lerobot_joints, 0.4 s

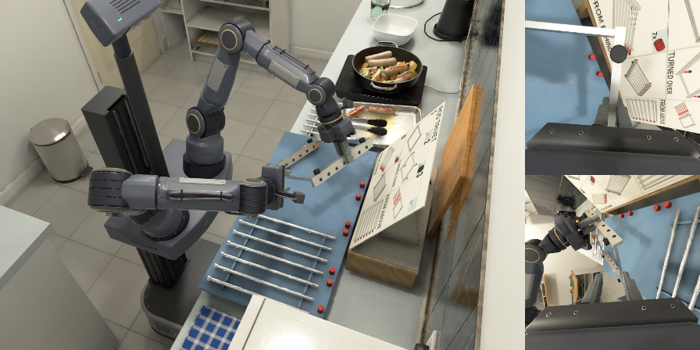R joints 32 22 49 93 20 61 -2, 462 -59 288, 6 82 -57, 15 -57 -81, 36. L joints -19 23 -11 88 -4 41 69, 586 142 226, 49 -26 -83, 74 -38 56, 12. Torso joints 541. Base. Camera 744 -814 1164, -29 62 -73, 92 38 -5
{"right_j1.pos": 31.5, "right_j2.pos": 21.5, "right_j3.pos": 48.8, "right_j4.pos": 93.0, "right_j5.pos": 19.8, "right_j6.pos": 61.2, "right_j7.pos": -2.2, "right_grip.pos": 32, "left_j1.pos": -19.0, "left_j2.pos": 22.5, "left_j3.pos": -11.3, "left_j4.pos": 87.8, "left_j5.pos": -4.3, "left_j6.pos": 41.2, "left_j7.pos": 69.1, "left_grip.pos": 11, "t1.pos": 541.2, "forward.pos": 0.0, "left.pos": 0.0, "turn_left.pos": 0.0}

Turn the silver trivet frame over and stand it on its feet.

{"right_j1.pos": 31.6, "right_j2.pos": 21.5, "right_j3.pos": 48.8, "right_j4.pos": 93.1, "right_j5.pos": 19.8, "right_j6.pos": 61.1, "right_j7.pos": -2.2, "right_grip.pos": 32, "left_j1.pos": -5.8, "left_j2.pos": 17.8, "left_j3.pos": 0.2, "left_j4.pos": 88.3, "left_j5.pos": 11.4, "left_j6.pos": 41.6, "left_j7.pos": 42.2, "left_grip.pos": 0, "t1.pos": 541.4, "forward.pos": 0.1, "left.pos": -0.1, "turn_left.pos": 0.0}
